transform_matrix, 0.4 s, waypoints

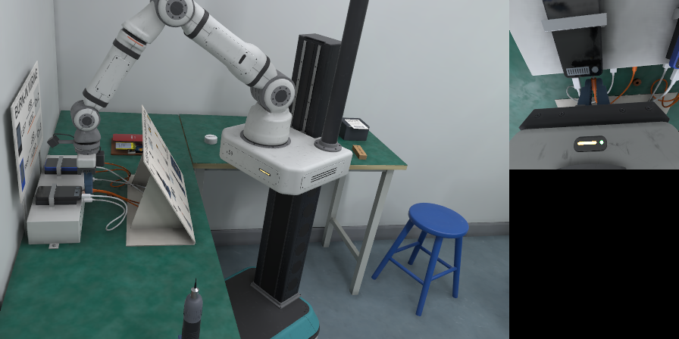R 567 -197 103, -2 1 -100, -52 -86 0, 9. Base. Camera 1149 941 828, -67 -60 -44, -70 70 13
matrix: 0.856 -0.517 -0.019 0.567 -0.517 -0.856 0.008 -0.197 -0.020 0.003 -1.000 0.103; gripper: 0.009
base: 0.000 0.000 0.000

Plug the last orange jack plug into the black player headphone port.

matrix: 0.856 -0.517 -0.002 0.577 -0.517 -0.856 0.003 -0.204 -0.003 -0.001 -1.000 0.104; gripper: 0.000
